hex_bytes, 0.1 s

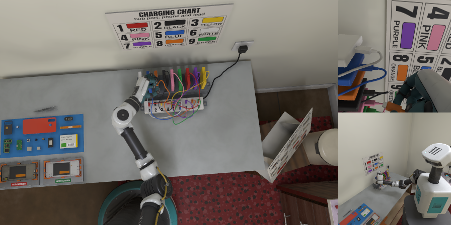R -50 1043 299, 82 51 26, -13 -27 95, 1, tips 18 35 106, 19 57 107, 6 45 63, -10 42 56, -22 42 51. Base. Camera 2091, -1 99 17, 100 1 0

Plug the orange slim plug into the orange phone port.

86486985687780B72DFFF800800800800800800800800800800800800800800800800800800
